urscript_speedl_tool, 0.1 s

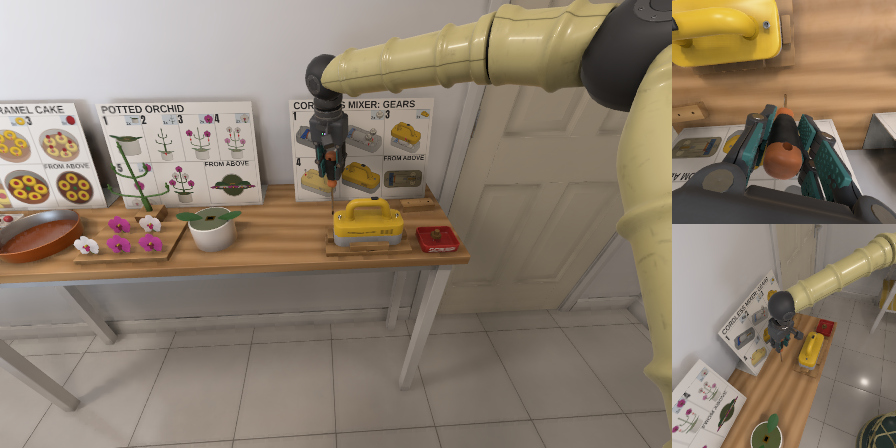R -11 354 704, 4 98 18, -95 -2 32, 31. Camera 515, 0 61 79, 100 0 0

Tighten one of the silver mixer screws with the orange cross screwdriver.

speedl(in_tool([-0.001, 0.000, 0.000, 0.00, 0.00, 0.00]), a=5)
rq_move(186)
